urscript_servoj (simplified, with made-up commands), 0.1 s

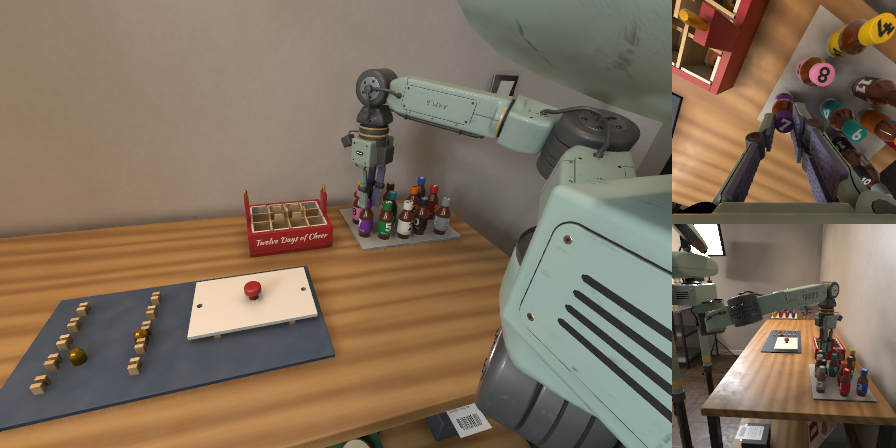R joints 52 106 -82 92 -74 97 12, 752 -34 107, 0 0 -100, 51 -86 0, 20. Torso joints 618. Base. Camera 131 222 418, 83 -24 -50, -26 -97 3
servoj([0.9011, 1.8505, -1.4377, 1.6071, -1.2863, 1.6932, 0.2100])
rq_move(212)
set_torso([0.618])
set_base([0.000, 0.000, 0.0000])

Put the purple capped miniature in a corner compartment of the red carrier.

rq_move(225)
